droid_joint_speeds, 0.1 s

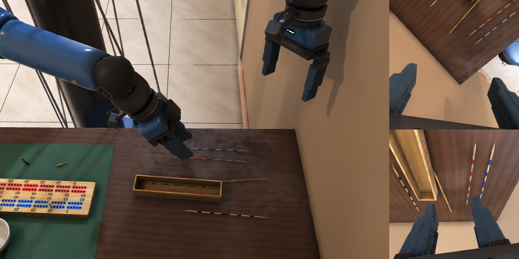R joints -29 -14 98 9 -51 -29, 397 -12 97, 41 36 -84, -78 61 -12, 44. L joints -1 7 108 9 -107 90, 494 172 246, 13 -15 -98, -99 7 -14, 94. Torso joints 814. Camera 762 -296 753, -46 40 -79, 65 76 0

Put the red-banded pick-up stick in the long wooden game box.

[-0.35, -0.03, -0.26, -0.15, 0.50, 1.05, 0.53, 0.00, 0.00, -0.01, 0.00, 0.00, 0.00, 0.00, 0.000]
